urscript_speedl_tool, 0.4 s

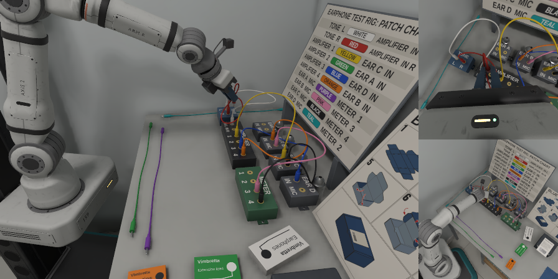R 67 323 771, 51 78 37, 59 -1 -81, 10. Camera 1281, -1 53 85, 100 1 0

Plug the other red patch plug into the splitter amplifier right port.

speedl(in_tool([-0.013, -0.005, -0.014, -0.08, 0.00, 0.10]), a=5)
rq_move(255)
